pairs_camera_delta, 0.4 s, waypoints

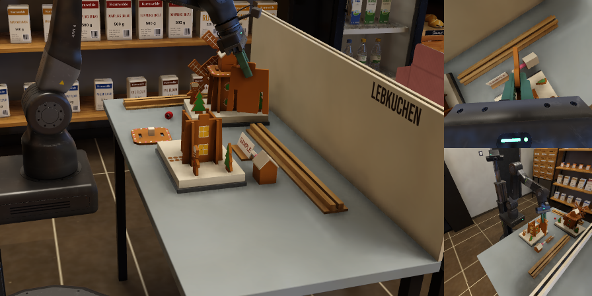R 72 -209 1667, 40 86 31, -16 39 -91, 8. Base. Camera 775, 4 -91 -40

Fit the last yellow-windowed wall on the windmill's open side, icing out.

position x=-139 y=-38 z=+9 rotation rx=+0.8 ry=-24.5 rz=-10.4 | base forward=+0 left=+0 turn_left=+0.0
